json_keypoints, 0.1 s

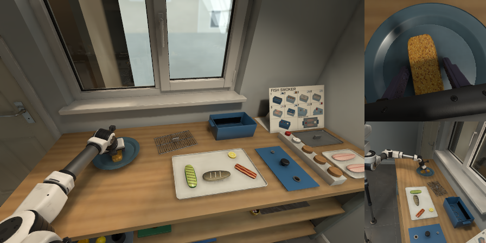R 810 402 23, 47 20 -86, 41 -91 1, 65. Base. Camera 259 4 611, 83 4 -56, 5 -100 0
{"arm": {"points": [753.9, 377.9, 126.4, 793.0, 440.9, 23.0, 827.5, 363.2, 23.6]}, "base": [0.0, 0.0, 0.000]}

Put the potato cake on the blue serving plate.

{"arm": {"points": [753.6, 378.0, 126.8, 791.7, 443.1, 23.3, 828.1, 361.3, 23.9]}}
